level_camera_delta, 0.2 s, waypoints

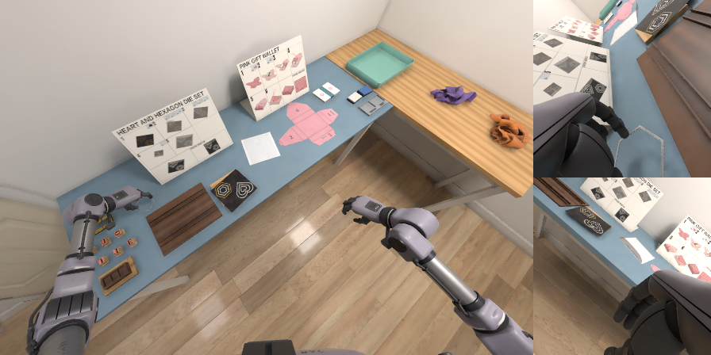R 330 694 148, 0 100 0, -68 0 73, 30, tips 15 24 125, 22 69 125, 5 70 125, -13 70 122, -33 70 109. L -564 783 232, -12 99 13, -64 2 -77, 35, tips 15 -12 124, 23 -80 126, 5 -44 67, -12 -41 60, -27 -38 54. Base. Head -3 66. Camera 831, 0 91 41, 100 0 0

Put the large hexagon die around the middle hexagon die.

R500500500500500500501t500500500i500501501r500500500l500501500 L508500502500504500485t501495500i500506500m500500500r500500500l500500500 B500500500 E499500
